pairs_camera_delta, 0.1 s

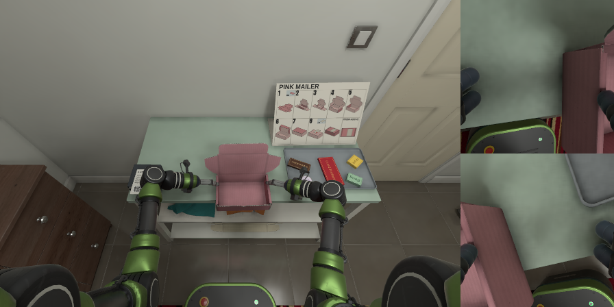R 216 146 926, -24 18 95, 91 40 15, 108, tips 0 -65 145, 12 60 147, -12 60 147. L -117 135 934, 36 26 90, 93 -15 -33, 108, tips 0 65 145, 12 -60 146, -12 -60 146. Base. Head 0 54. Camera 891, 0 -58 -81

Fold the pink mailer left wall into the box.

R: position x=-3 y=-5 z=-5 rotation rx=-1.9 ry=+3.2 rz=-2.2 grip=-34 thumb thumb_x=+0 thumb_y=+34 thumb_z=+3 index index_x=+0 index_y=+0 index_z=+0 middle middle_x=+0 middle_y=+0 middle_z=+0 | L: position x=+3 y=-4 z=-6 rotation rx=-0.6 ry=-3.5 rz=+2.4 grip=-33 thumb thumb_x=+0 thumb_y=-33 thumb_z=+3 index index_x=+0 index_y=+1 index_z=+0 middle middle_x=+0 middle_y=+1 middle_z=+0 | base forward=+0 left=+0 turn_left=+0.0
